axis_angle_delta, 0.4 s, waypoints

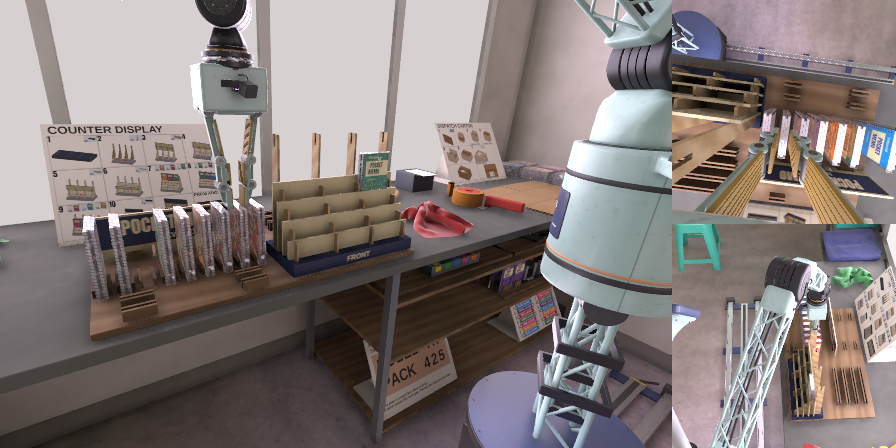R 750 489 159, 0 0 -100, 50 87 0, 20. Base. Camera 258 1009 354, 42 -84 -34, -89 -46 4

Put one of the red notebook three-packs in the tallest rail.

position: 0.0 0.0 -0.6; rotation: 0.40 -0.92 -0.03 0.2
